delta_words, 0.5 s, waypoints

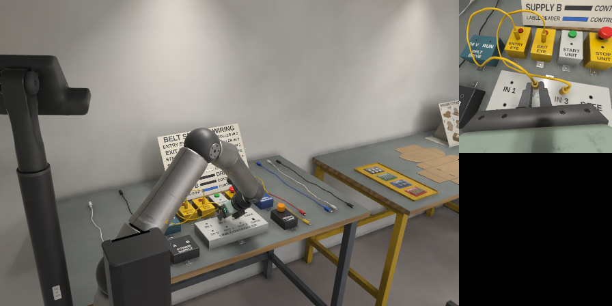R -2 816 1289, -47 74 47, 71 1 70, 13. Base. Camera 882, 1 39 92, 100 -3 0

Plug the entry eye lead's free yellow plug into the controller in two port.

R down 11 tipaway 0 close 13 B500500500
